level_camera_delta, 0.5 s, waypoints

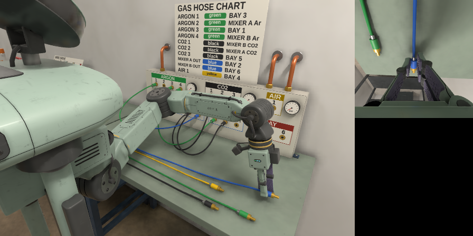R 265 472 520, 19 97 -13, 54 0 84, 15. Base. Camera 519, 0 41 91, 100 1 0

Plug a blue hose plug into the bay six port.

R536456569487431504485 B500500500
